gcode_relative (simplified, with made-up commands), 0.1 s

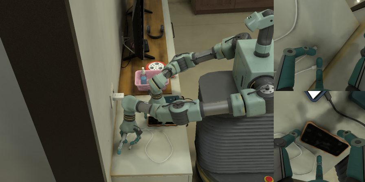R 502 -70 40, 0 0 -100, -100 1 0, 110, tips 0 -65 147, 53 31 147, -53 31 146. L 662 126 30, 11 29 -95, 34 89 31, 83, tips 0 111 126, 16 -9 133, -16 -9 132. Base. Camera 507 1217 1280, 6 -77 -63, -100 -2 -7

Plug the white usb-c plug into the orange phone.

T1 G91 G1 X2.4 Y1.4 Z-4.2 A-0.1 B0.0 C-0.4 S110.2
T2 G91 G1 X-2.6 Y0.8 Z-4.8 A0.0 B0.0 C0.5 S83.3
